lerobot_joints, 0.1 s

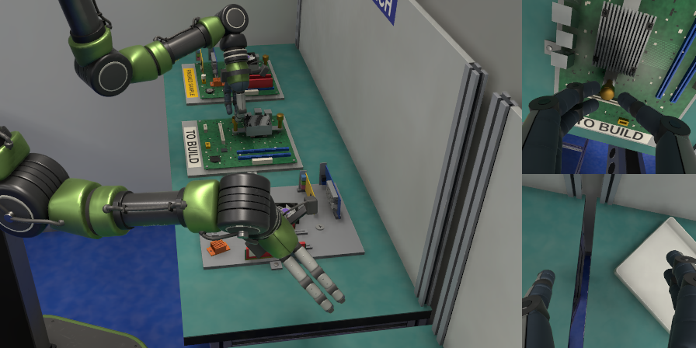R joints -3 22 82 38 -92 49, 697 -105 167, 60 13 -79, 52 -81 26, 126, tips 0 -75 146, 12 74 147, -12 74 147. L joints 53 6 95 35 -110 81, 363 514 78, -5 7 -100, 56 -82 -9, 20, tips 0 19 145, 12 -18 147, -12 -19 146. Torso joints 712. Base. Camera 806 -868 920, -21 79 -58, 96 27 2
{"right_j1.pos": -3.2, "right_j2.pos": 22.5, "right_j3.pos": 82.0, "right_j4.pos": 38.1, "right_j5.pos": -92.3, "right_j6.pos": 49.5, "right_grip.pos": 100, "right_thumb_x.pos": 0.0, "right_thumb_y.pos": -74.9, "right_thumb_z.pos": 145.6, "right_index_x.pos": 11.5, "right_index_y.pos": 73.6, "right_index_z.pos": 146.7, "right_middle_x.pos": -11.5, "right_middle_y.pos": 73.6, "right_middle_z.pos": 146.7, "left_j1.pos": 53.1, "left_j2.pos": 5.9, "left_j3.pos": 95.5, "left_j4.pos": 35.5, "left_j5.pos": -110.1, "left_j6.pos": 81.2, "left_grip.pos": 16, "left_thumb_x.pos": 0.0, "left_thumb_y.pos": 18.9, "left_thumb_z.pos": 144.9, "left_index_x.pos": 11.5, "left_index_y.pos": -18.4, "left_index_z.pos": 146.6, "left_middle_x.pos": -11.5, "left_middle_y.pos": -18.9, "left_middle_z.pos": 146.1, "t1.pos": 712.0, "forward.pos": 0.0, "left.pos": 0.0, "turn_left.pos": 0.0}

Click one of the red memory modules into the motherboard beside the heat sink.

{"right_j1.pos": -3.2, "right_j2.pos": 22.5, "right_j3.pos": 82.0, "right_j4.pos": 38.1, "right_j5.pos": -92.3, "right_j6.pos": 49.5, "right_grip.pos": 100, "right_thumb_x.pos": 0.0, "right_thumb_y.pos": -74.8, "right_thumb_z.pos": 145.6, "right_index_x.pos": 11.5, "right_index_y.pos": 73.6, "right_index_z.pos": 146.8, "right_middle_x.pos": -11.5, "right_middle_y.pos": 73.6, "right_middle_z.pos": 146.8, "left_j1.pos": 53.1, "left_j2.pos": 6.0, "left_j3.pos": 95.7, "left_j4.pos": 35.5, "left_j5.pos": -110.3, "left_j6.pos": 81.4, "left_grip.pos": 18, "left_thumb_x.pos": 0.0, "left_thumb_y.pos": 20.3, "left_thumb_z.pos": 145.2, "left_index_x.pos": 11.5, "left_index_y.pos": -19.4, "left_index_z.pos": 146.6, "left_middle_x.pos": -11.5, "left_middle_y.pos": -18.7, "left_middle_z.pos": 145.4, "t1.pos": 711.9, "forward.pos": 0.1, "left.pos": 0.1, "turn_left.pos": 0.0}
